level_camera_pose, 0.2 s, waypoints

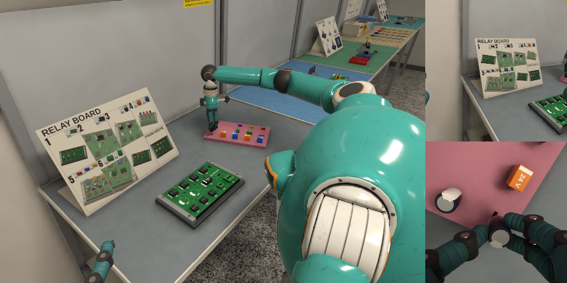R -9 598 1044, 2 100 -4, 24 -4 -97, 12, tips 0 -14 145, 12 15 147, -12 15 146. L -219 338 202, -37 7 93, 92 -6 38, 126, tips 0 75 145, 12 -74 147, -12 -74 147. Base. Camera 664, 0 55 84, 100 1 0
R498650511502600496524496403012t500500500i500500500m500500500 L445584301463507593592494538126t500500500i500500500m500500500 B500500500

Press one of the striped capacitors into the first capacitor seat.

R497648510502600496525496403000t500513495i500489496m500490497
